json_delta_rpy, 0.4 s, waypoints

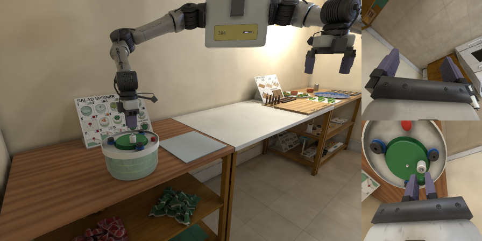R 472 -419 235, 0 0 -100, 80 60 0, 17. L 445 270 445, 0 0 -100, 0 100 0, 94. Base. Camera 1171 -84 498, -93 -17 -32, -18 98 -1

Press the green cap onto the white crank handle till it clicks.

{"right": {"position": {"x": -0.4, "y": 0.0, "z": -9.3}, "rotation": {"roll": 0.0, "pitch": -0.1, "yaw": 0.0}, "grip": 0.00}, "left": {"position": {"x": 0.0, "y": 0.1, "z": 0.0}}, "base": {"forward": 0.1, "left": -0.1, "turn_left": 0.0}}
